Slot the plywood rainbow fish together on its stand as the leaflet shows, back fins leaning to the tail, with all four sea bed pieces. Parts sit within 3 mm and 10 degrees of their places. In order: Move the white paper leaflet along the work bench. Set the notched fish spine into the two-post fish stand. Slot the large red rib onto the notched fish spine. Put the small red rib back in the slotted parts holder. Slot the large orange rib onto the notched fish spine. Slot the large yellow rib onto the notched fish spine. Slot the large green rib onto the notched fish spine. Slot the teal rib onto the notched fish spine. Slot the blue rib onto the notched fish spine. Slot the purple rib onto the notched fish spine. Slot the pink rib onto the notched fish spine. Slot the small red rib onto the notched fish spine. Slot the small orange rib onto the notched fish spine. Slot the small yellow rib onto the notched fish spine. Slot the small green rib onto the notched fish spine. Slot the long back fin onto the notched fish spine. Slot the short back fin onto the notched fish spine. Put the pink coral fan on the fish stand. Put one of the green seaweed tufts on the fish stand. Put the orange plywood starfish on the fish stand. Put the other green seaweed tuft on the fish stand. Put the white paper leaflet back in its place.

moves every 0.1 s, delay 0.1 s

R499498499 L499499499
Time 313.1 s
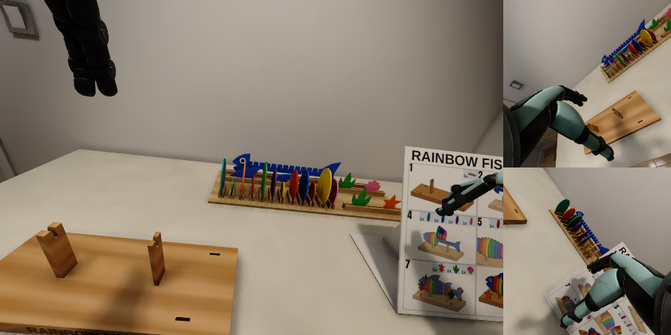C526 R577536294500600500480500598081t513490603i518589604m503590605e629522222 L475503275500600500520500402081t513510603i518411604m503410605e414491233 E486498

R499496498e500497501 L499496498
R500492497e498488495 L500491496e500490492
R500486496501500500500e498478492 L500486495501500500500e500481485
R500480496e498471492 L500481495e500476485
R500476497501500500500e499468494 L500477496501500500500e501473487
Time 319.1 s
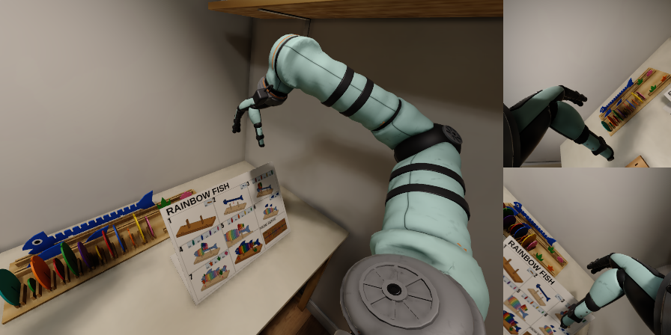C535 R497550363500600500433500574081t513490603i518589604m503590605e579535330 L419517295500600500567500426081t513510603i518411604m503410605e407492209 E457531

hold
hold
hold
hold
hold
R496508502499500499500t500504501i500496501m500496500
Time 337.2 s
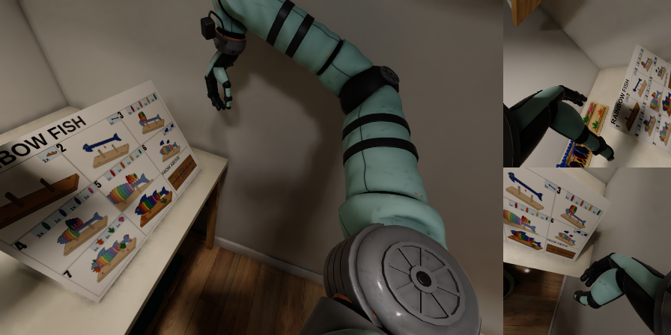C543 R493554359534586463441550563018t513524604i518555605m503555605e559525334 L431509279500600500569500427081t513510603i518411604m503410605e416485196 E455533

E588500
E617500
E638500
E649500
E649500
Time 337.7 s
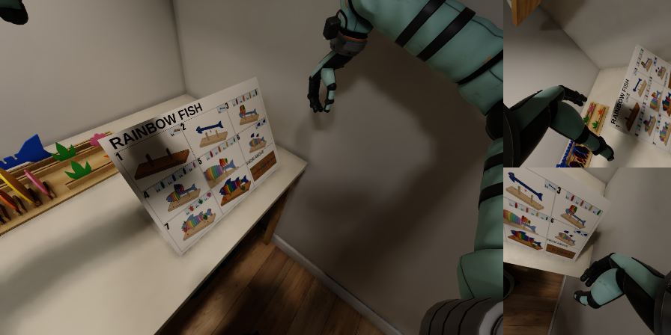C547 R555553347514586452477550583018t513524604i518555605m503555605e601524295 L463507304500600500528500404081t513510603i518411604m503410605e411483238 E483533

E639500
E620500
E591500
E556500
hold
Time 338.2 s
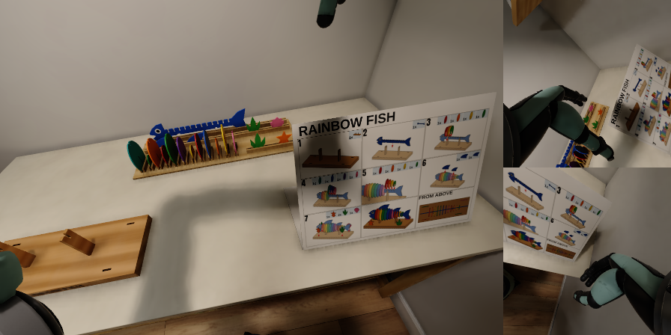C546 R619553283479586454536550579018t513524604i518555605m503555605e622524213 L522508309500600500459500409081t513510603i518411604m503410605e439483292 E524533

hold
hold
hold
hold
hold
L492507510t500499500i500501500m500502500e497511513
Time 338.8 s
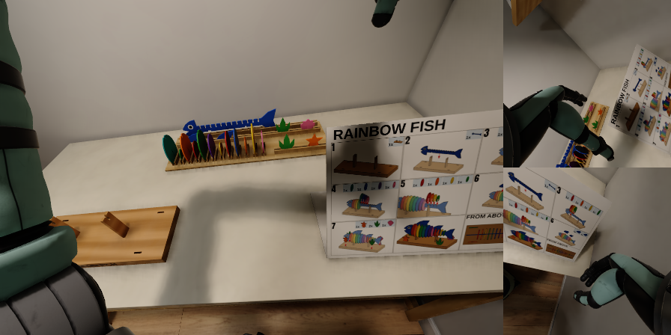C545 R624553271475586456543550575018t513524604i518555605m503555605e620524202 L529508307500600500451500413081t513510603i518411604m503410605e445483297 E530533

L485516521500499500500t500493501i500507501m500507500e490520522
L480524530500498500500t500489501i500512501m500512500
L477529536500497500500t500486501i500514501m500512500
L475530538501495500500t500487500i500512500m500512500
L475530537501494500500t500488500i500511500m500512500
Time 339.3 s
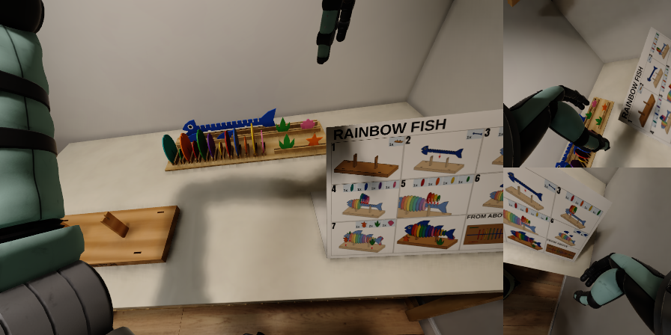C546 R624553271475586456543550575018t513524604i518555605m503555605e620524201 L521520321500600500454500411062t513498605i518424606m504422605e438492306 E530533

L475530537501494500500t500488500i500511500m500512500
L475530538501494500500t500487500i500512500m500512500
L476531538501494500500t500489500i500512500m500512500
L476531538501494500500t500490500i500506500m500510500
L476530538501494500500t500497500i500506500m500505500
